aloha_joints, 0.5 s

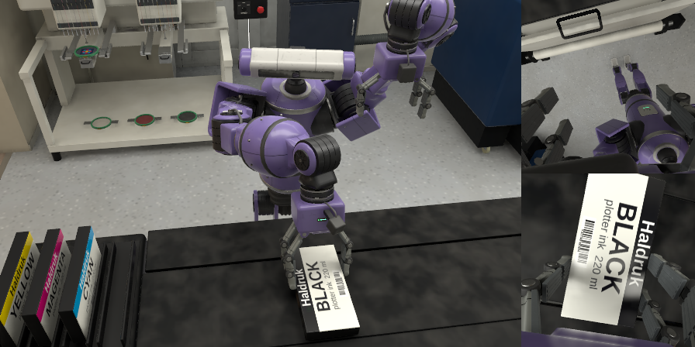R joints 120 36 -77 40 -85 95 30, 712 -81 24, 34 0 -94, 0 -100 0, 99. L joints 164 62 -118 78 -35 111 -139, 386 150 176, 0 0 -100, 0 -100 0, 128. Torso joints 552. Camera 1293 -264 788, -76 9 -64, 12 99 -1
[2.855, 1.090, -2.061, 1.363, -0.607, 1.930, -2.421, 1.00, 2.087, 0.636, -1.339, 0.703, -1.485, 1.652, 0.526, 0.78, 0.552]

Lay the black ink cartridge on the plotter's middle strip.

[2.854, 1.089, -2.061, 1.361, -0.607, 1.931, -2.422, 1.00, 2.077, 0.638, -1.339, 0.712, -1.488, 1.639, 0.531, 0.70, 0.552]
